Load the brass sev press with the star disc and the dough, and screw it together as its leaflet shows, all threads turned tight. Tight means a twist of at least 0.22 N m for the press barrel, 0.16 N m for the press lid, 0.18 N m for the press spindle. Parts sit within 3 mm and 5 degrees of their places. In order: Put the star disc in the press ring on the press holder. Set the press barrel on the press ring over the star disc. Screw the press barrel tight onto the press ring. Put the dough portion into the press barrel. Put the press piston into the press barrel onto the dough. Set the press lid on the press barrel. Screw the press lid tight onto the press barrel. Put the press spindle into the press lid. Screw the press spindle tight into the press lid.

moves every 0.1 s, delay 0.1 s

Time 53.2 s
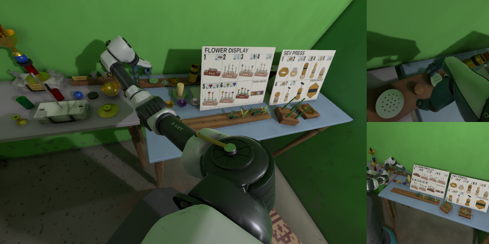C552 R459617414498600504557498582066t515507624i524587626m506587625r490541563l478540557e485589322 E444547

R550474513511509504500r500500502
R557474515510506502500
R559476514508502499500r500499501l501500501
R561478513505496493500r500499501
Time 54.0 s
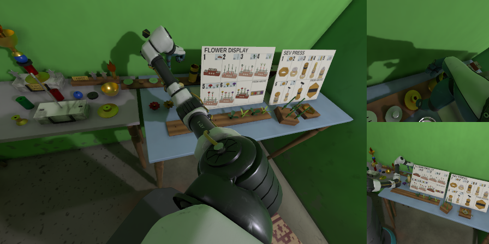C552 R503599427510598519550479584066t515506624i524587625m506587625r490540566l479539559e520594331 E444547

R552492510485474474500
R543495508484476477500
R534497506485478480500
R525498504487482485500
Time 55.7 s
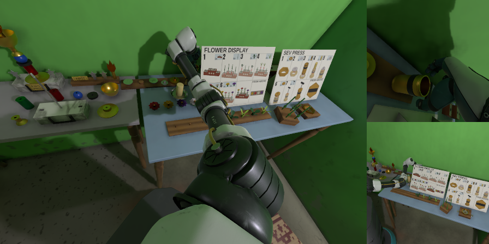C552 R530605434550587503493500600066t515506624i524587625m506587625r490540566l479539560e537587335 E444547

R502507496
R502503495
hold
R503500496
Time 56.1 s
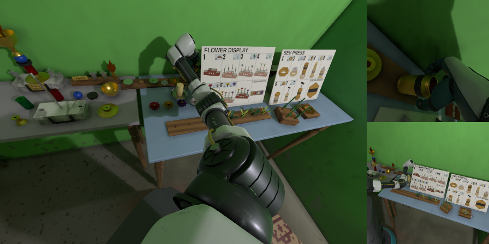C552 R530609434550587503493500600066t515506624i524587625m506587625r490540566l479539560e538588334 E444547

hold
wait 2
Rt500505500i500495500m500495500
hold
Rt500505500i500495500m500495500
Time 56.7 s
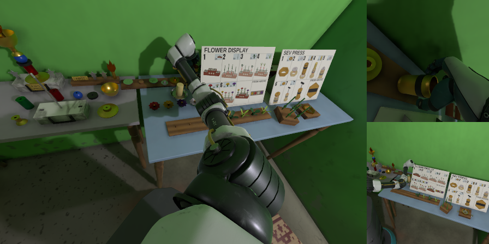C552 R530609434550587503493500600061t515509624i524584625m506585625r490540566l479539560e538588334 E444547

Rt500504500i500495500m501495500
Rt500504500i500495500m501495500
Rt500504500i500495500m500495500
R502499496t500499500i500498500m500495500
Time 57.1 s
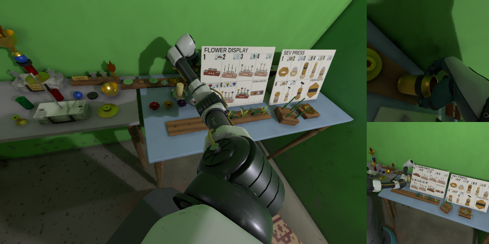C552 R530609434550587503493500600051t515513624i524579626m507578625r490540566l479539560e538588334 E444547

Rt500504500i500497500m500498500
Rt501517498i499492499m500493498r500501498l500500498
Rt502530494i499487498m499488496r500500497l501500497
R502491495t502533492i498485497m499486495
R500478495501499500500t503533491i498482496m500484495r500500497l501501497
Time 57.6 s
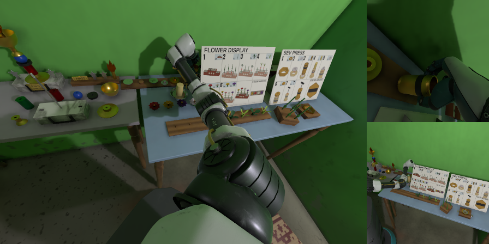C552 R530609434550587503493500600047t515515624i524577626m506576625r490540564l479539558e538588334 E444547

R495461493500497501500t502532492r500500497
R487450489499493501500l500500498
R480446486498489502500r500500497l500500498
R473447483497485502500
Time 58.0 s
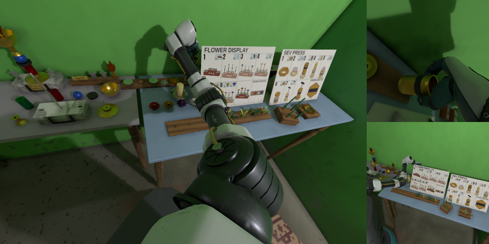C552 R527597432549587505488501599047t515515624i524577625m506576625r491540561l479540555e536585335 E444547

R468450482496483503500r499501497l500501498
R465452481497481503500
R465452481498479503500
R466452480500478503500r500501499l500501498
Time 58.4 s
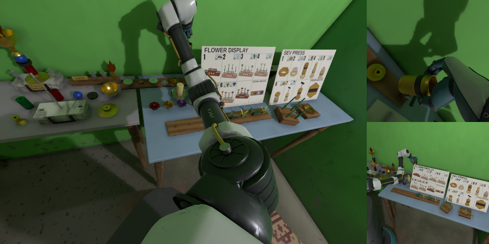C552 R514577427544589512465505594047t515515624i524577625m507576625r490541558l479540553e528579339 E444547

R466451480501477503500
R466450480502476503500
R468451480504476503500r500501499
R469452480505476503500
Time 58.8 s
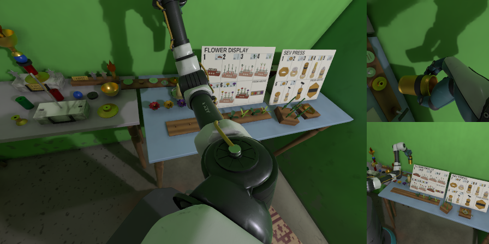C552 R498555420533590528434502575047t515515624i524577625m507576625r490542557l478541551e518571341 E444547

R472456481506477503500
R474460483506480502500
R478467484506483501500
R481472486505485500500
